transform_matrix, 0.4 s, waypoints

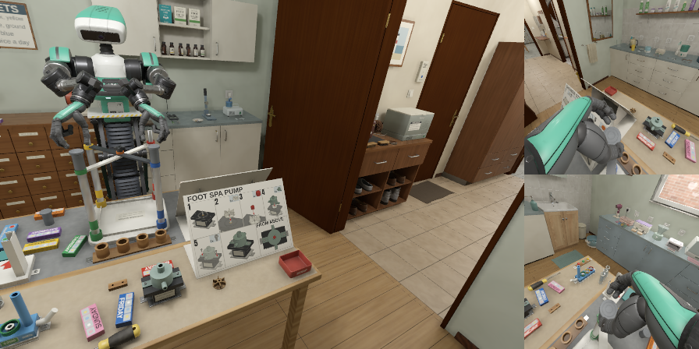R 724 -145 427, 35 14 -93, 35 -94 -1, 43, tips 15 17 125, 24 76 126, 6 76 125, -10 41 66, -21 39 59. L 742 89 428, 50 -27 -82, -49 -87 -1, 42, tips 15 -18 124, 23 -76 125, 7 -75 125, -10 -40 66, -22 -39 60. Base. Camera 1744 -28 772, -77 46 -44, 48 87 8
right matrix: 0.870 0.347 0.351 0.724 0.319 -0.938 0.135 -0.145 0.376 -0.006 -0.927 0.427; gripper: 0.043; thumb: 0.015 0.017 0.125; index: 0.024 0.076 0.126; middle: 0.006 0.076 0.125; ring: -0.010 0.041 0.066; little: -0.021 0.039 0.059
left matrix: 0.718 -0.488 0.497 0.742 -0.405 -0.873 -0.273 0.089 0.567 -0.005 -0.824 0.428; gripper: 0.042; thumb: 0.015 -0.018 0.124; index: 0.023 -0.076 0.125; middle: 0.007 -0.075 0.125; ring: -0.010 -0.040 0.066; little: -0.022 -0.039 0.060
base: 0.000 0.000 0.000

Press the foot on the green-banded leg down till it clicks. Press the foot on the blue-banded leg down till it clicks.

right matrix: 0.777 0.536 0.331 0.723 0.495 -0.844 0.207 -0.145 0.390 0.003 -0.921 0.426; gripper: 0.008; thumb: 0.015 0.036 0.125; index: 0.024 0.057 0.126; middle: 0.006 0.059 0.125
left matrix: 0.659 -0.635 0.403 0.742 -0.545 -0.773 -0.326 0.089 0.518 -0.005 -0.855 0.427; gripper: 0.010; thumb: 0.015 -0.035 0.124; index: 0.023 -0.058 0.125; middle: 0.007 -0.059 0.125; little: -0.021 -0.039 0.059
